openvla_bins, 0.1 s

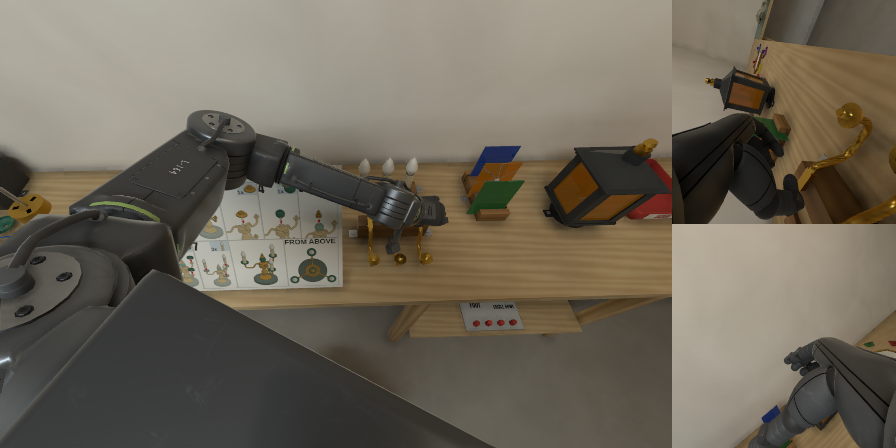R 453 -127 152, -51 -30 81, 79 -52 30, 81, tips 13 -10 103, 18 89 104, 3 90 105, -11 90 102, -24 88 86. L 205 -5 681, 7 11 99, -100 3 6, 13, tips 14 -21 91, 14 -58 91, 5 -36 62, -8 -34 55, -18 -33 50. Base. Head 26 57. Camera 1476, 0 -54 -84

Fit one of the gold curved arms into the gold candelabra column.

128 128 128 128 128 128 255 128 128 128 128 128 128 128 128 128 128 128 128 128 128 128 128 129 135 129 128 128 42 128 128 128 128 128 128 128 128 128 128 128 128 128 128 128 128 128 128 128 128
